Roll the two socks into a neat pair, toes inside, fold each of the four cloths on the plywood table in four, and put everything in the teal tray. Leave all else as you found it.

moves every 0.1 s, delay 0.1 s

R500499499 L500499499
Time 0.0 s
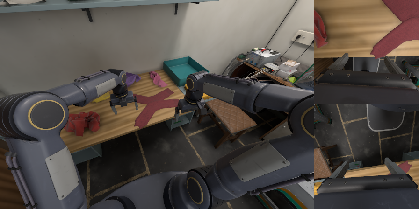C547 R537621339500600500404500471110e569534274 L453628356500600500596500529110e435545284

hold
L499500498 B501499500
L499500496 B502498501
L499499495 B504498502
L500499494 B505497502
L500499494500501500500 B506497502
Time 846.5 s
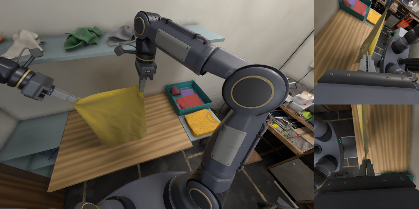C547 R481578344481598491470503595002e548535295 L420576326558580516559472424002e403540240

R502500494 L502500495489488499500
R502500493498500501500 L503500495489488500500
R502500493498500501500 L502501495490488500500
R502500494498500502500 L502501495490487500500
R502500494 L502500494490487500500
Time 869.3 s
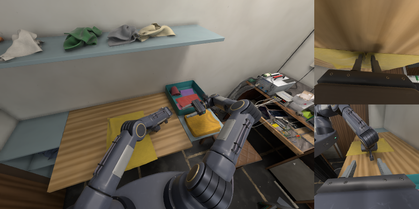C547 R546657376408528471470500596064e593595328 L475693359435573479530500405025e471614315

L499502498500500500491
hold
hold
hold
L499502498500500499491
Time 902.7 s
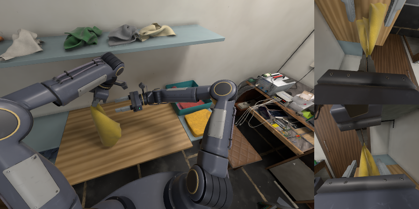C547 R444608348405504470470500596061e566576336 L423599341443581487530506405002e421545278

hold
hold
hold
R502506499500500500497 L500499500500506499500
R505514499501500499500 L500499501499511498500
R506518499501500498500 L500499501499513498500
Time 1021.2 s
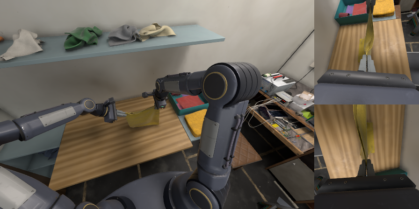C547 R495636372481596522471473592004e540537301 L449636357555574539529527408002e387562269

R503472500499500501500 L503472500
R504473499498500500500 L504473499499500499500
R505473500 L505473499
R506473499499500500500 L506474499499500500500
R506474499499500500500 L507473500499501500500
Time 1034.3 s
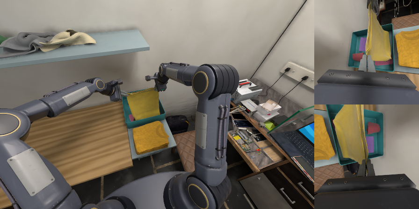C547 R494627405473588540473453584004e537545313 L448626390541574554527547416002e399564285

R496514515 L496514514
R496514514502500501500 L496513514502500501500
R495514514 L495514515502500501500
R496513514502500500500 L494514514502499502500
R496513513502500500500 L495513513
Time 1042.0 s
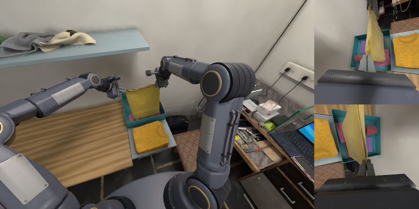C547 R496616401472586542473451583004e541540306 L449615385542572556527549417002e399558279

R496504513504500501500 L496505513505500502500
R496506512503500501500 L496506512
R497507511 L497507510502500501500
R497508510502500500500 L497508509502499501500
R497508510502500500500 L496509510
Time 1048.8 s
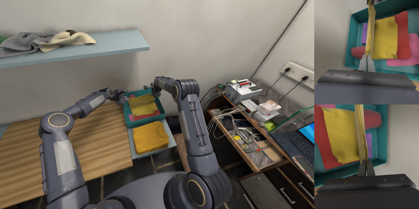C547 R487659427472586543473450582004e527572336 L440658412534575557526550418002e404590305

R502472496503500501500e507486492 L501471496503501499500
R502471494e507485491 L501471494503501499500
R502471493502500500500e506485490 L502472493
R502471492502500500500e504484489 L503471492502501500500
R504473489e504484488 L504472489502501499500
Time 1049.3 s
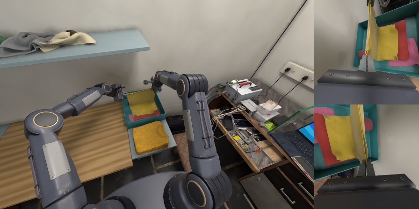C547 R488644426470583547474445580004e530563330 L440643410535571560525555420002e402582300

R504472486 L504472486
R505472482 L505473481500501498500
R507473479499500500500 L507473478
R508474476 L507474477499501499500
R508476477 L508475477499501499500
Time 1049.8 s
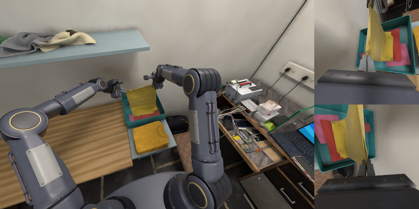C547 R490630418470583548475445579004e534552321 L443629402538570561525556421002e400572292

R507479479498500499500 L507478479498501498500
R506480480496500499500 L506480480497501497500
R505482480496500499500 L506482481497501497500
R506482480496500499500 L506482481497501497500
R506483480496500498500 L506484480497501498500
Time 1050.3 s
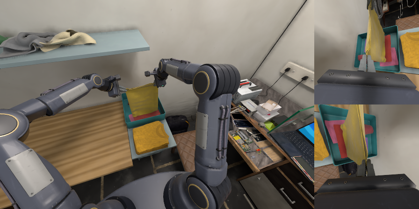C547 R493619407471585544474448582004e538544312 L447618392541570558526551418002e398563284

R506485481496500498500 L507485480496501498500
R506487480496500499500 L506487480495501498500
R507488479495500499500 L506488480495500498500
R507490478494500498500 L507489479495500498500
R506492480494500498500 L507491479495500498500
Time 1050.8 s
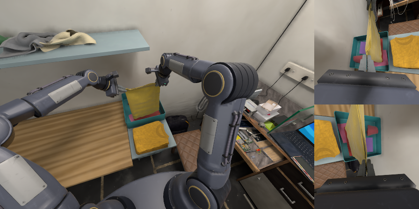C547 R497611396473589537473457586004e542539304 L450610381545573551528543414002e398556276

R504494487 L504494486
L501498495498500500500
hold
R500500499
hold
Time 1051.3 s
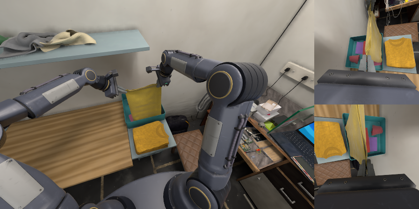C547 R498610392475591533472461588004e543538302 L452609377546575548528539412002e399555275

hold
hold
hold
hold
hold
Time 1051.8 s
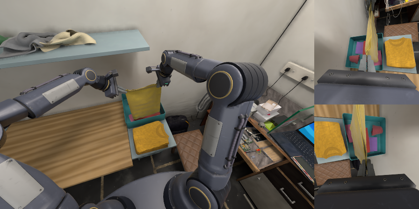C547 R498610392475591533472461588004e543538302 L452609377546575548528539412002e399555275

hold
hold
hold
hold
hold
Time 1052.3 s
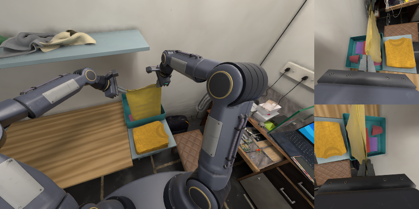C547 R498610392475591533472461588004e543538302 L452609377546575548528539412002e399555275

R501503498499500500500 L501503498
R501508498 L501508497499500500500
R500510498499500499500 L500510498
R500509499 L499509500499500501500
R499508504502500500500 L498508504502500502500
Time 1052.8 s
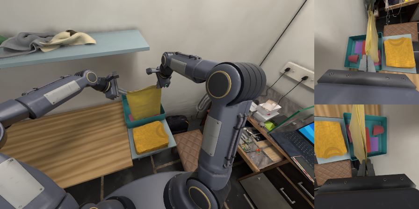C547 R498612392475591532472462588004e542538303 L452611376546575547528538412002e398556275

R497508510505500502500 L497507509505500502500
R495507515507500502500 L495507515507499502500
R495506517507500502500 L495507517506499502500
R496507515505500502500 L496507515504500502500
R497507512 L497506511503500502500
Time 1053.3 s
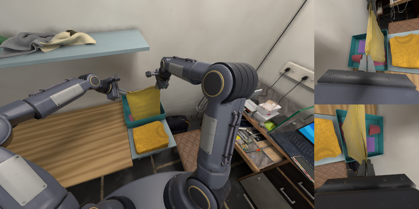C547 R496617398473588539473454585004e541540306 L450616382543573553527546415002e398558279

R497506509502500501500 L497507509
R497507508 L497507508502499501500
R498508508502500500500 L497508507502499501500
R498508508502500500500 L498509507
R497509509 L497509509501500501500
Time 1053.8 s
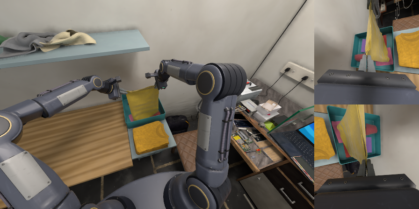C547 R495621404472586542473451583004e539543310 L448620388541572556527549417002e398561282

R497510510501500501500 L497510510501500501500
R497512510 L496511510501499501500
R497512510501500500500 L496513510501499501500
R497513510501500500500 L496513511
R497513510 L497513510501500501500
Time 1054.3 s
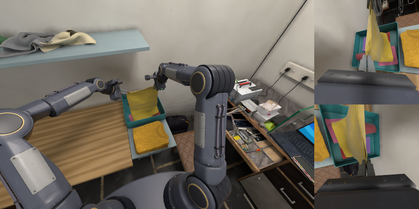C547 R493628410471585544474449582004e536548317 L446627394539572557526551418002e399567289

R498508507501500500500 L498508506
hold
hold
hold
hold
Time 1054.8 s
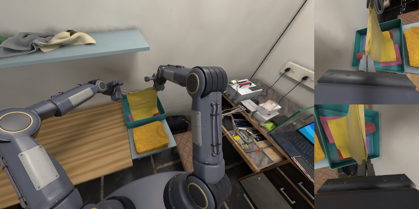C547 R492631412471585544474449582004e535549319 L445630397539572558526552418002e399569290

hold
hold
hold
hold
hold
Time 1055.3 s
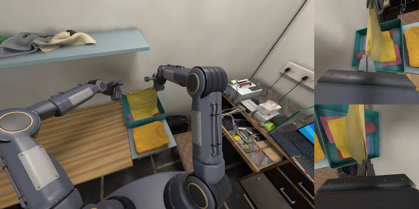C547 R492631412471585544474449582004e535549319 L445630397539572558526552418002e399569290

hold
hold
hold
hold
R500497500 L500497501
R500496502501500500500 L499496502
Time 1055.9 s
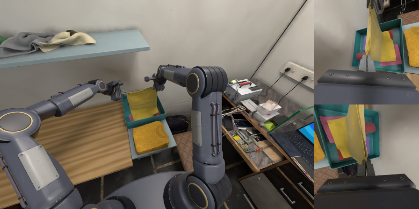C547 R492631412471585544474449582004e535549319 L445630397539572558526552418002e399569290

R499495503 L499495503501500501500
R499496503 L499496503
R499497503501500501500 L499497503
R500498503 L499498502501500500500
R500498503501500500500 L499498502
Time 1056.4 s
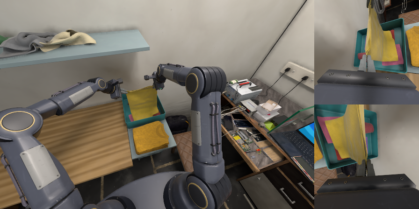C547 R491630414470584545474447581004e535550319 L444629399538572558525553419002e400569291

R499498503501500500500 L499498503501500500500
R499499503502500500500 L499499503502500500500
R499499503 L499499503
hold
hold
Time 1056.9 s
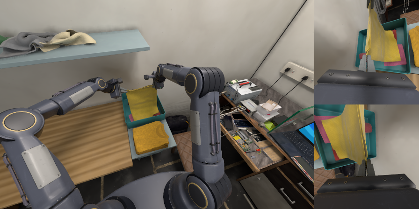C547 R490629416470583547474446580004e534551320 L444628401538570560525554420002e400570292

hold
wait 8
R500499501501500501500 L500500501501500501500
R499500504 L499500504
R499500506 L498499505
R498499506501500500500 L498499505501500500500
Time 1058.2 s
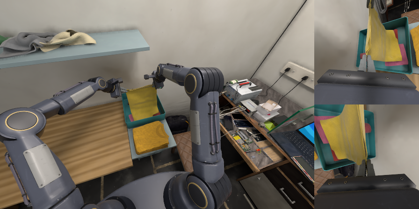C547 R490629418470583547474445580004e534551321 L443628402538570560525555420002e400571292

R498499505 L498500505
R499500504501500500500 L498500505
R499499505 L499500505501500501500
R499499505502500501500 L499499505502499501500
R498500505 L498499505
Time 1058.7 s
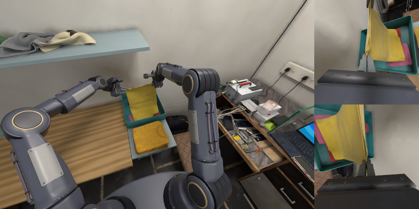C547 R489629421470582549475444579004e533553323 L442629405537569561525556421002e401573294

R498500504 L498499504501500500500
R499499503
L500499500
hold
hold
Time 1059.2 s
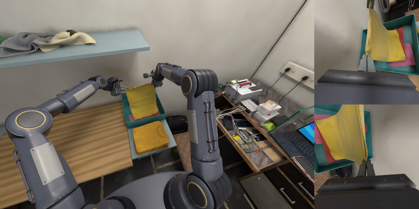C547 R488630423469581549475443578004e532555324 L442629407537569562525557422002e401574295

hold
hold
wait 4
R499504502 L499505501
R498510505 L499510504
R498514506 L498513506500499501500
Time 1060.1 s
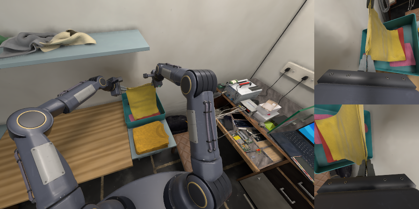C547 R488631424469581549475443578004e532555325 L441630408537569562525557422002e401575296

R498515506 L498514506
R498515507 L499515505
R498516507 L498517506500500501500
R498518508 L497519507500499501500
R497520509 L498520507500499501500
